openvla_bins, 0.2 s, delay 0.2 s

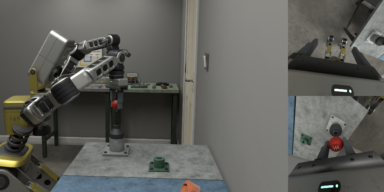R -120 40 1344, -1 98 18, -61 -15 78, 43. L -167 -90 1660, -1 98 18, 13 18 -98, 110. Base. Camera 1294, 1 -98 -18

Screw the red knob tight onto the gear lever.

128 129 128 128 128 128 75 128 128 128 128 128 128 255 128 128 128
